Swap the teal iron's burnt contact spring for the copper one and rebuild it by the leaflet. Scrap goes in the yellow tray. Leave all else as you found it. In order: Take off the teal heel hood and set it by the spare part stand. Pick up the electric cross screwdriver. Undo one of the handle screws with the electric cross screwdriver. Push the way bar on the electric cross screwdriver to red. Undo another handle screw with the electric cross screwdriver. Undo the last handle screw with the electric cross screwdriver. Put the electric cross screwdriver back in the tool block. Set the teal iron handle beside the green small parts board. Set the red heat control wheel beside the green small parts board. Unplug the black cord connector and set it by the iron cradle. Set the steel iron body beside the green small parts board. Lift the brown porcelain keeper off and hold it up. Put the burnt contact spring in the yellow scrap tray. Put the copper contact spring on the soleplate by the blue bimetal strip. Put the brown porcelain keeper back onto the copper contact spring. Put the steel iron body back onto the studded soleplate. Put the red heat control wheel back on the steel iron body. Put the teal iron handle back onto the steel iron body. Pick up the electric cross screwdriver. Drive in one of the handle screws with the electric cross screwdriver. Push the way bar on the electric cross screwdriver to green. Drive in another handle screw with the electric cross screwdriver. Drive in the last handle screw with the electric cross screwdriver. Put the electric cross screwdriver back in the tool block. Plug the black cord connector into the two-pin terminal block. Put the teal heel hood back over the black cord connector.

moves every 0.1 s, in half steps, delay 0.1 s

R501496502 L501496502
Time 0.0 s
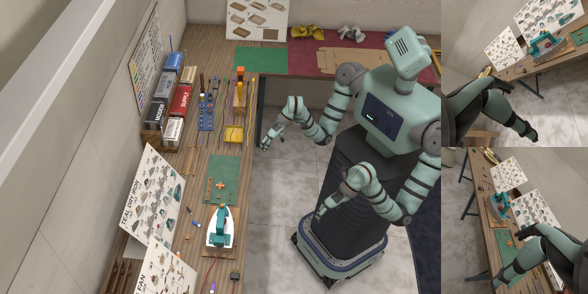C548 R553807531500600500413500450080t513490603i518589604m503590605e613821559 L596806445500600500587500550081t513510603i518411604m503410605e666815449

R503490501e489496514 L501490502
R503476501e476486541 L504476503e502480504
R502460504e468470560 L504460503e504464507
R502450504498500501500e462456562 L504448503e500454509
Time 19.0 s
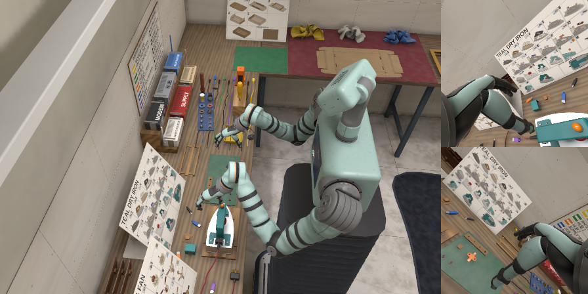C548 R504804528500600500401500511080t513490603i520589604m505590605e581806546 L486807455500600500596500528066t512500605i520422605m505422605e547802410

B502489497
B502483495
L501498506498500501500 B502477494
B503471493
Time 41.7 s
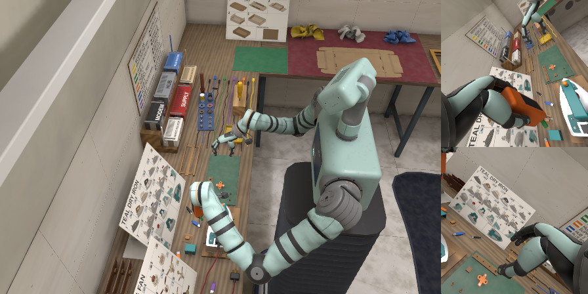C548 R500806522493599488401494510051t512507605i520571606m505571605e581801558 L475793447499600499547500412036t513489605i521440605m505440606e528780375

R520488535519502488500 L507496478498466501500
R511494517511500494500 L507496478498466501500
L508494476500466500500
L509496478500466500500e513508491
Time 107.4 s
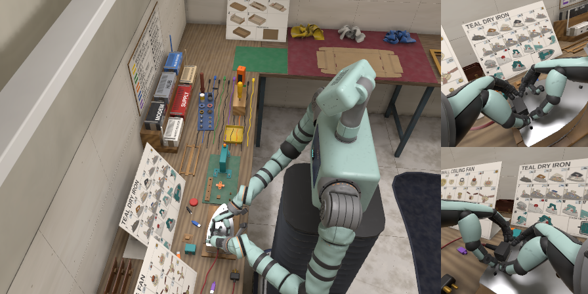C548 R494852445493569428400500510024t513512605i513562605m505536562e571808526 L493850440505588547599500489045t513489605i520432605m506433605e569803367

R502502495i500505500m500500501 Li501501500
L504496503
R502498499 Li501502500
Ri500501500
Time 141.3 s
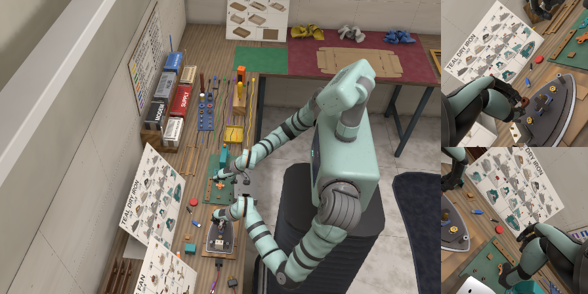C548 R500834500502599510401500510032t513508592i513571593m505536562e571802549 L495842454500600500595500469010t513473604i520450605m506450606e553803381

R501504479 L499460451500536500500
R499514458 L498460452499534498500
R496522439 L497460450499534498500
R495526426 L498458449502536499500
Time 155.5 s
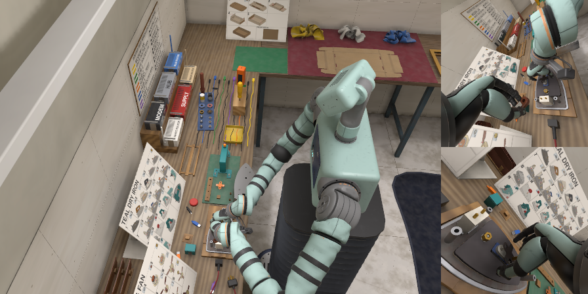C548 R495856463502599511401500515038t513504604i513575606m505536562e560803517 L494821428500600500556500417010t513473605i520450605m505450606e544771346

R504474503496496500500
R504480503493488499500
R502486504490480498500
R500490504486474498500
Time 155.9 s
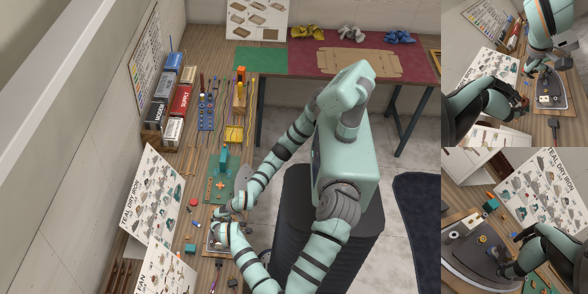C548 R495851463501600507400501508039t513504604i513575606m505536562e560803522 L494821428500600500556500417010t513473605i520450605m505450606e544771346

R502492504483470498500
R502492504482470496500
R501492502482470496500e478478550
R501492502483470498500
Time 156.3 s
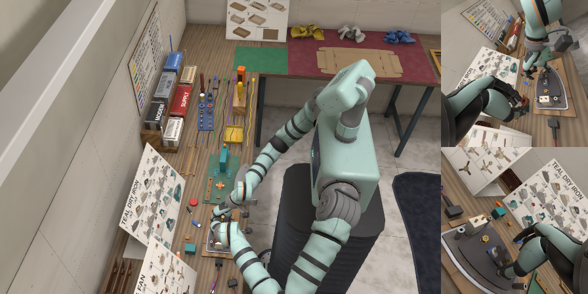C548 R495850463503600495401503486039t513504604i513575606m505536562e557800533 L494821428500600500556500417010t513473605i520450605m505450606e544771346

R500494504483470498500
R502496504482470496500
R500494504482470496500
R500494504484470495500
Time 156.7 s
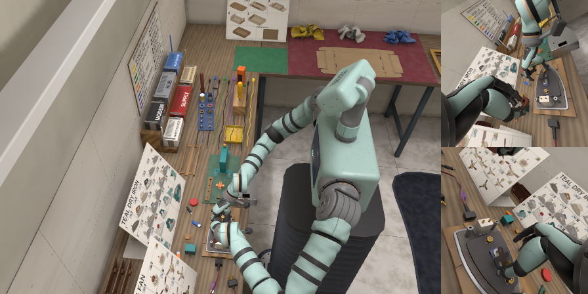C548 R496849463507599486406502466039t513504604i513575606m505536562e554796540 L494821428500600500556500417010t513473605i520450605m505450606e544771346

R500494504485476497500
R499494503487482497500
R501496502493488499500
hold
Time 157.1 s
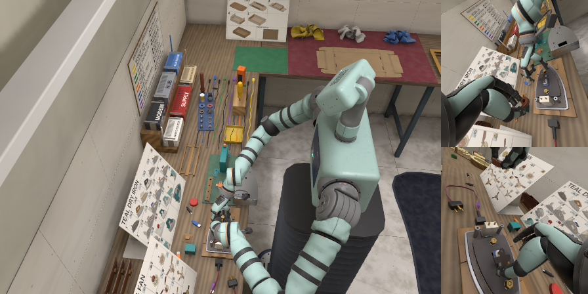C548 R495849463513596477414500449039t513504604i513575606m505536562e549791546 L494821428500600500556500417010t513473605i520450605m505450606e544771346

hold
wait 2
Rt500496500i500504500
Rt500491500i500509500 Lt499481493i499509497m500510496
Rt500488499i500512498
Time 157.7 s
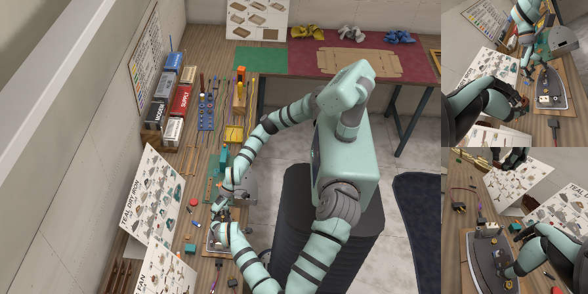C548 R495849463514596476415499447042t513502605i513577606m505536562e549790546 L494821428500600500556500417010t513473605i520450605m505450606e544771346

Rt500489499i500509498
hold
R503496501
Ri500501500 Lt503481493i498507497m498512494
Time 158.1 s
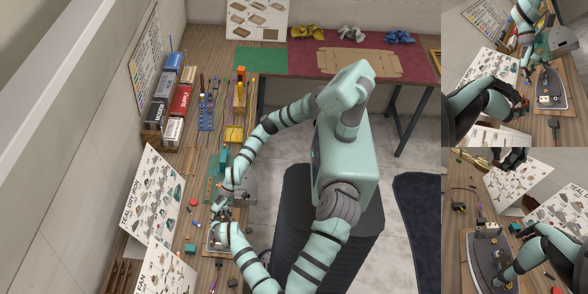C548 R495849463514596476415499447060t513490603i513588604m505536562e549790546 L494821428500600500556500417010t510473604i521451605m507449607e544771346

hold
hold
hold
R502502499t500509500i500495501 Lt504481493
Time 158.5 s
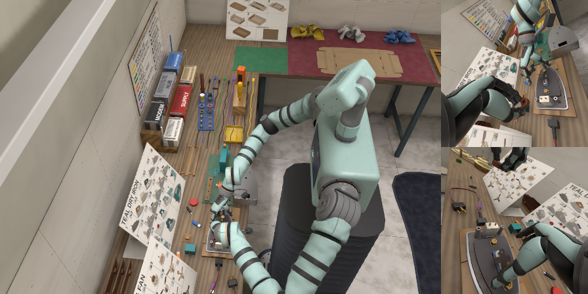C548 R495849463514596476415499447061t513489603i513589604m505536562e549790546 L494821428500600500556500417010t510473604i520451605m506449606e544771346

R502506499t500513497i500490499
R503508501t500515490i500488494
R503508501t500513487i500487487
R503508501t500511490i500489488
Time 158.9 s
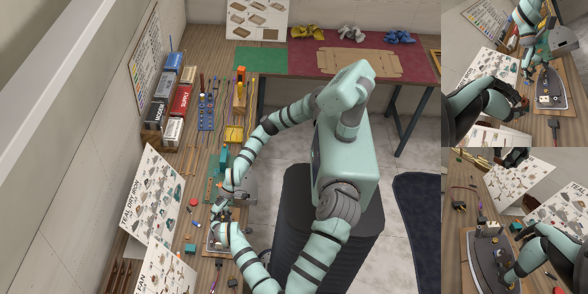C548 R495851463514596476415499447035t513507595i513573598m505536562e549791545 L494821428500600500556500417010t512473604i520451605m506450606e544771346

R503508501t501510495i501490493
R502508499t500503500i500501500
R502508499t500503499i500496499m500500499
R503508501t500503500i500495500m500500501
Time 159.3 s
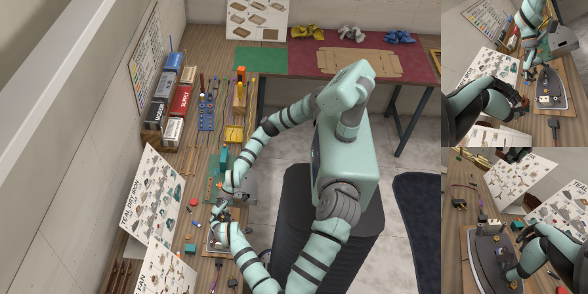C548 R495853463514596476415499447025t513514591i513567592m505536562e550791544 L494821428500600500556500417010t512473604i520451605m506450606e544771346

R503508501t500500499i500497499m500500501
R502508499i500498500
R502508499t500498500
R503506501t500501500i501496499m500500499 Lt504481493
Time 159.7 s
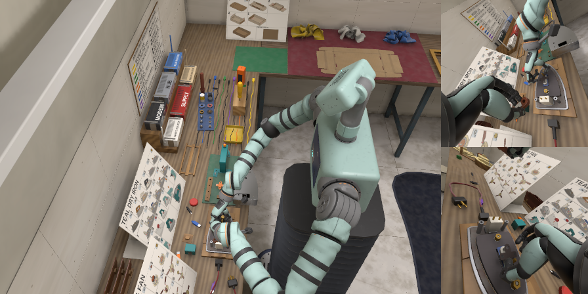C548 R496856462514596476415499447022t513515590i514562592m505536563e550792543 L494821428500600500556500417010t512473604i520451605m506450606e544771346

R503506501i500499500m500501500
R501506502t500502499i500498499m500500499
R501506502t501502500i500501500m500500501
R503506501t500501500
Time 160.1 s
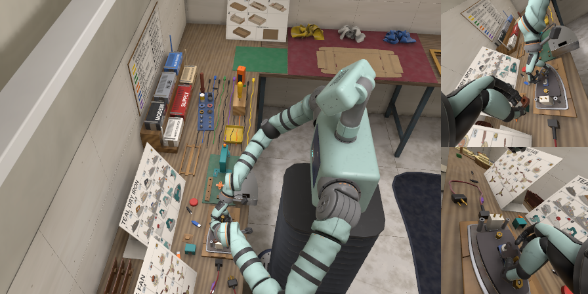C548 R495858462514596476415499447019t513517590i514560591m505537562e550793542 L494821428500600500556500417010t514473605i520450605m506451606e544771346

R503506501
R503506501
R503506501m500500499
hold
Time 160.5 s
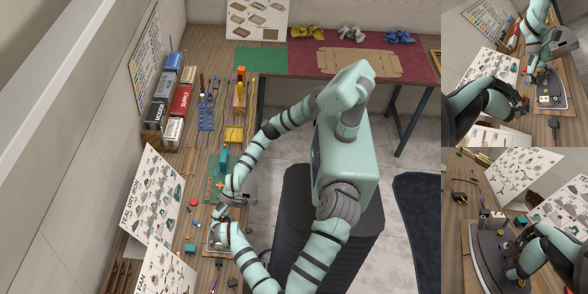C548 R496860462514596476415499447019t514517590i514561591m505537563e550793541 L494821428500600500556500417010t514473605i520450605m506451606e544771346

hold
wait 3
Lt501480493i498509497m498510496
hold
hold
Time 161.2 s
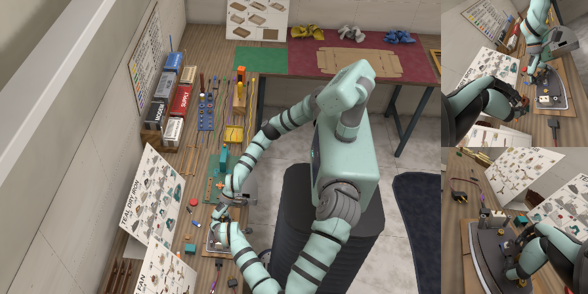C548 R496860462514596476415499447019t514517590i514561591m505537562e550793541 L494821428500600500556500417010t514473605i520450605m505451606e544771346

R501498502t501505500i500496500
R501500502
Ri500496500
Rt500502500i500496500 Lt500481493
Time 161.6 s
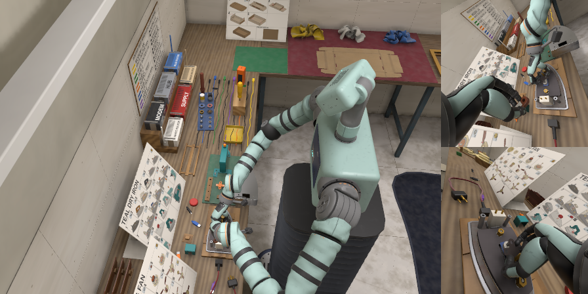C548 R495860462514596476415499447013t514521590i514558591m505537562e550793541 L494821428500600500556500417010t514473605i519449605m504451606e544771346

Ri500496500
Rt499497500i500496500
Rt500500499i500499500
Rt500502499i500499499m500500498
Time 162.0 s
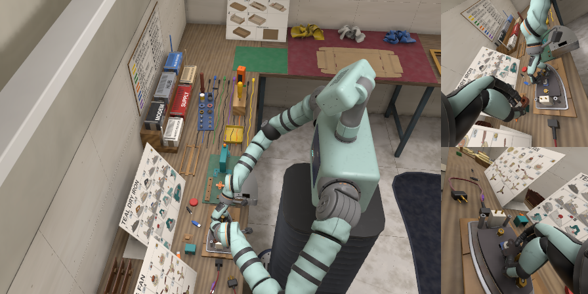C548 R495860462514596476415499447012t514520590i515554591m505537562e550793541 L494821428500600500556500417010t513473605i519450605m504451606e544771346

Rt500502499m500500497
Rt500502500i500498499
Rm500500497
hold
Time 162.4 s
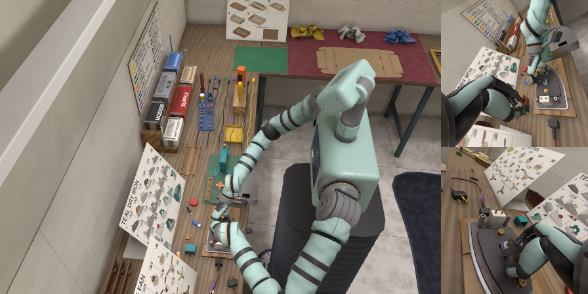C548 R495860462514596476415499447010t514522590i515554591m505537559e550793541 L494821428500600500556500417010t513473605i519450605m504451606e544771346

hold
Lt499481493
hold
hold
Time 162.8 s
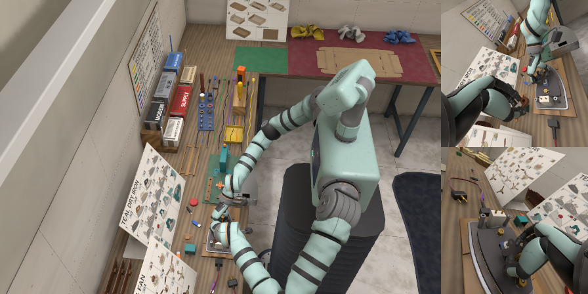C548 R495860462514596476415499447010t514523590i515554591m505537557e550793541 L494821428500600500556500417010t512473605i519450605m504450606e544771346

hold
hold
R502496499505500497500
R502496499513500495500
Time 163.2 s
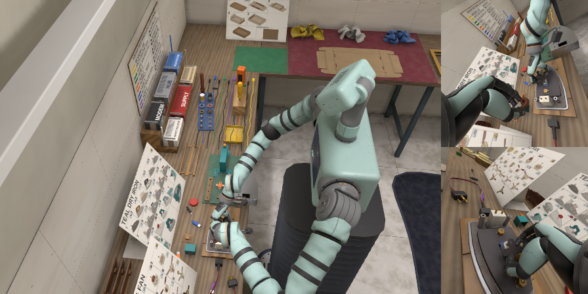C548 R496860462514596478415501447010t514523590i515554591m505537557e550793541 L494821428500600500556500417010t511473605i519450605m504450606e544771346

R502494499518500495500
R502494499520500494500
R502494499519500493500
R502494499519500493500
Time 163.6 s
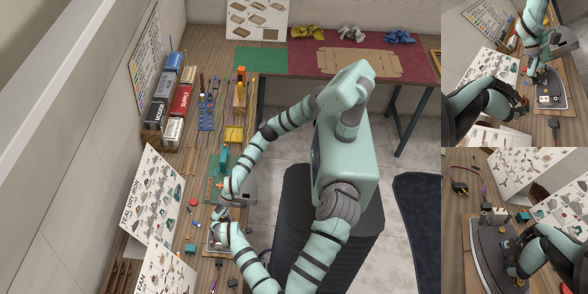C548 R496860463518598490415511448010t514523590i515554591m505537557e548792538 L494821428500600500556500417010t511473605i519450605m504450606e544771346

R502494499517500493500
R502492499513500495500t500502499i500498500
R503494501
Ri500498500
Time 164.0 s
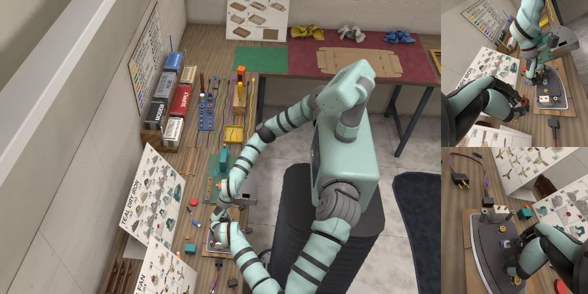C548 R496859463523597501416520450008t514524590i515552591m505537557e544790534 L494821428500600500556500417010t511473605i519450605m504450606e544771346

Rt500502500
Rt501501501i500499501m500500505
Rt501504501i501496501
hold
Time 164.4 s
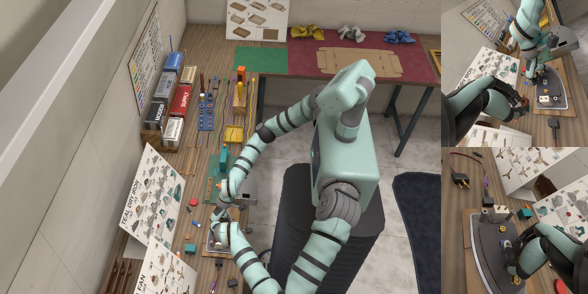C548 R496859463523597501416520450006t514525590i515551591m505536560e544790534 L494821428500600500556500417010t511473605i519450605m504450606e544771346

Rt500504500i500495500
Rt500499499i500499499
Rt500502499i500497498m500500499
Rm500500497
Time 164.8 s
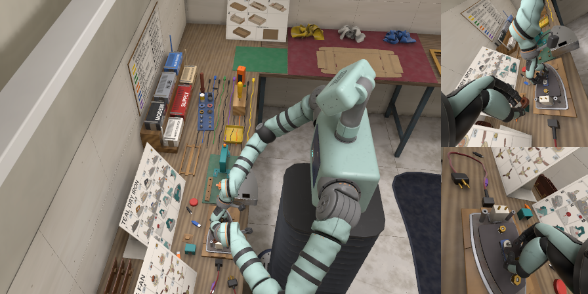C548 R496859463523597501416520450003t515527590i515548592m505537562e544790534 L494821428500600500556500417010t511473605i519450605m504450606e544771346

Rt500503499
Ri500497499m500500497
Ri501497499m500500497 Lt501482493m500511494
Rt500503499
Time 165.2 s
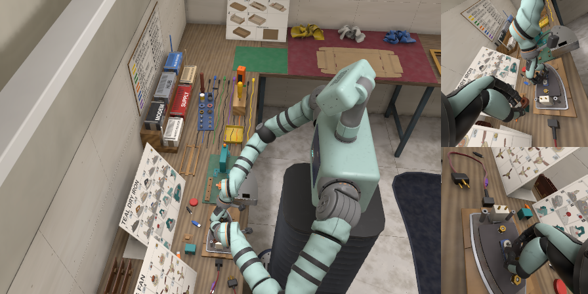C548 R496859463523597501416520450002t515528590i515547592m506537558e544790534 L494821428500600500556500417010t511473605i519450605m504450606e544771346

hold
Rt500501500i500499500m500500501
R501500502t500499500i499501500
Rt500498500i499502500
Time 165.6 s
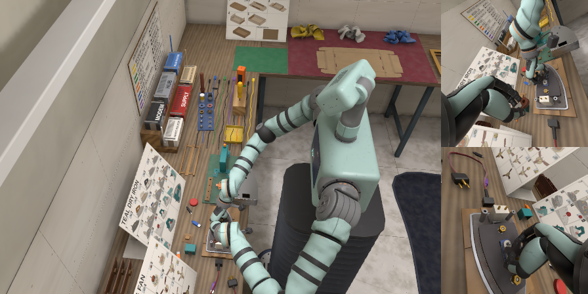C548 R496859463523597501416520450002t515528590i516548592m506537557e544790534 L494821428500600500556500417010t511473604i519451605m504451606e544771346

Rt500498500i500502499
R503498501t500497500i500502499
Rt499494500i499506499m500500501
Rt499490501i499512500m500500502
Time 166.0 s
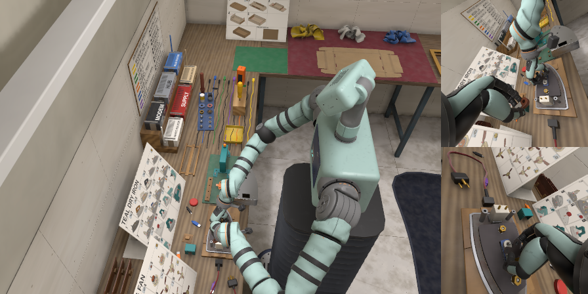C548 R496860463523597501416520450007t515524590i515552591m506537558e544790534 L494821428500600500556500417010t511473604i519451605m504451606e544771346

Rt497486501i498516500m500500503
Rt499488503i498515501m500500503
Rt499492501
hold
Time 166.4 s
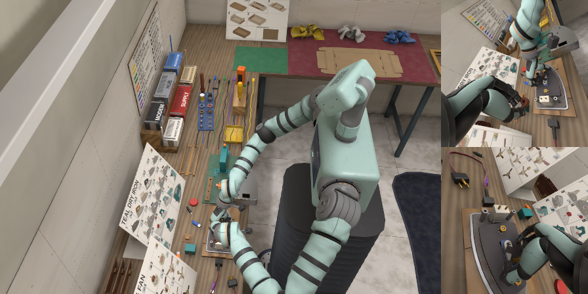C548 R496860463523597501416520450030t513510592i513569592m506537562e544790534 L494821428500600500556500417010t511473604i519451605m504451606e544771346

hold
hold
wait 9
R501494502501502502500t501504499i501496499
R501490502502506504500t501510499i501490499
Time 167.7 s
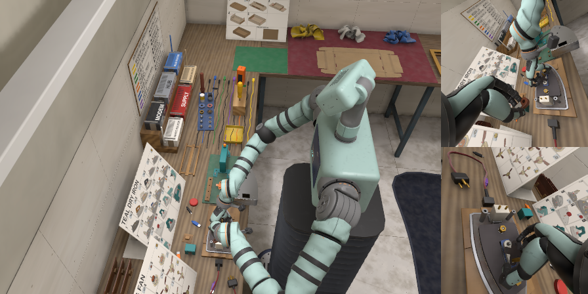C548 R496860463522597501416520450032t513509592i513570592m506537562e544790534 L494821428500600500556500417010t511473604i519451605m504451606e544771346

R503490501501512506500t501511499i501489500
R504492503502516508500t500503499i500498499 Lt502481493i499509496m500510495
R500494504503520510500t500500499i501498499m500500499
R497496504504526512500t500499500i500497500m500500501e512514494
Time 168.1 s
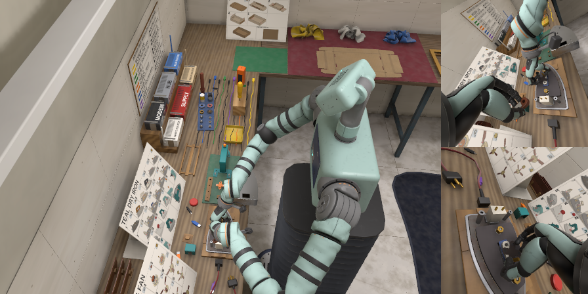C548 R496858463519598501411517457018t514518591i514561592m506537562e546792534 L494821428500600500556500417010t511473604i519451605m505451606e544771346

R498498505505528513500t500501500
R499498503505526513500t500503500
R501500502503520510500t500502499i500498499m500500499
R499502503502512508500t501503499i501497499m500500497
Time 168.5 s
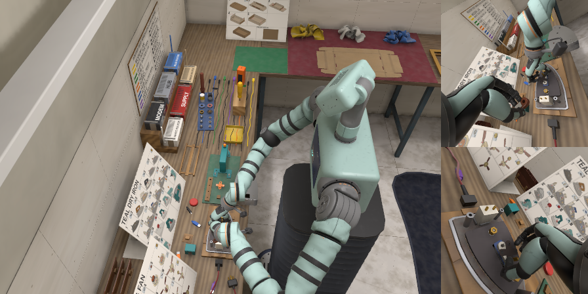C548 R494858463509600501403509478016t513518590i514558592m505537563e550796531 L494821428500600500556500417010t511473604i520451604m505451606e544771346

R502504504502506504500t501500500i500500499m499500500
R503504501t500502500i500499500m499500500
R503504501t500501501i500502501m500500502
R501504502
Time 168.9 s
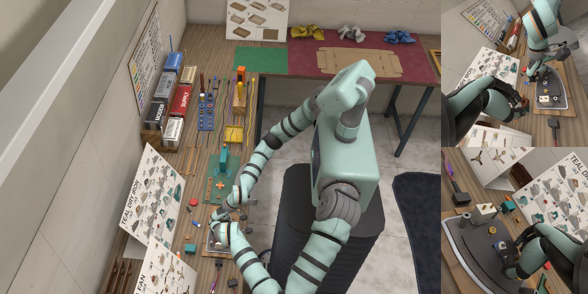C548 R494860464507600501402507482013t514520590i514557591m505536562e551797530 L494821428500600500556500417010t511473604i520451604m505451606e544771346

R501502502
hold
hold
Rt500499500
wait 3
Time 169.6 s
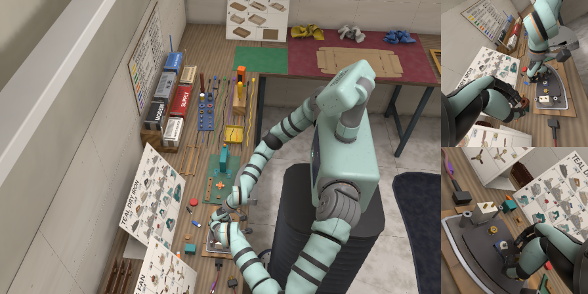C548 R494861464507600502402507482014t514520590i515558592m505537563e551797530 L494821428500600500556500417010t511473604i520451604m505451606e544771346

Lt503480493
hold
R501500502
R499500503
R499502503
